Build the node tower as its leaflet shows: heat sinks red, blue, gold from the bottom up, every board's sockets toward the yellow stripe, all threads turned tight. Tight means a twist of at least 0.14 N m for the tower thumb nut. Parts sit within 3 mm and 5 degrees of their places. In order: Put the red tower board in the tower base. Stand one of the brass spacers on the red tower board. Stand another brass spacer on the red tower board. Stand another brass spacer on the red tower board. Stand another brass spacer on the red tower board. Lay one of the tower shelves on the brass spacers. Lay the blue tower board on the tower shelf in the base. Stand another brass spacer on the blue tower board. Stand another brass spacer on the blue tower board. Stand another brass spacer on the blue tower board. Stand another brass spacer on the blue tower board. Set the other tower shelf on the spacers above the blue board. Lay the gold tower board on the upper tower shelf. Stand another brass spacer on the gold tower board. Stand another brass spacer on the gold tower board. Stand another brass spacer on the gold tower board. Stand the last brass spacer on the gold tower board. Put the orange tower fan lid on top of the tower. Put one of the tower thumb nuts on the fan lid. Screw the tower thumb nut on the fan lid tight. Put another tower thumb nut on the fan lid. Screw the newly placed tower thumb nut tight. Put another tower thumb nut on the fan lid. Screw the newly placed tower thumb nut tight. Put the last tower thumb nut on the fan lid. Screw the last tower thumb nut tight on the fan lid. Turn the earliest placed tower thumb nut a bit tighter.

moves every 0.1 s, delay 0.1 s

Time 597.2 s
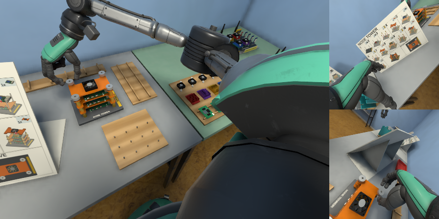C551 R431588346498600498418498443030t515524624i523569625m506569625r490540566l478539559e528548338 L376566221500600500530500404096t515512623i521394624m504394625r487393622l472396602e428510128 E454546

hold
hold
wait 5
R501500500t500505500i500496500m500495500
R501501500t500510500i500490500m500490500
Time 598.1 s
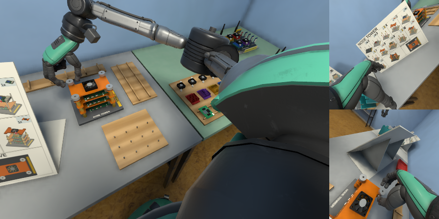C551 R431590346498600498418498443030t515524624i523569625m506569625r490540566l478539559e528549338 L376566221500600500530500404096t515512623i521394624m504394625r487393622l472396602e428510128 E454546

Rt500504500i500499500m500499500l501500500
R500501500500501500500t501514496i499494498m500494498r500501498l501500498
Rt500498500i500497500m500496500r500501500l501500500
R500501499i501497501m500496501
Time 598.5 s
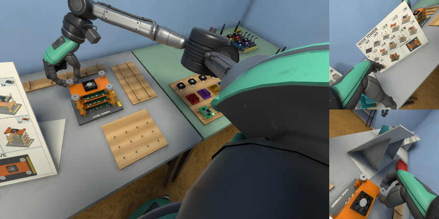C551 R431590346498600498417498444018t515531624i523564625m506564625r490540566l479539559e529549338 L376566221500600500530500404096t515512623i521394624m504394625r487393622l472396602e428510128 E454546

Rt501508498i500499499m500498499
R500502500500502499500t503523492i499494497m500494496r500500497l500500498
R501501500500510500500t503525491i498492496m499491495
R500500498500518500500i498491497l501500497
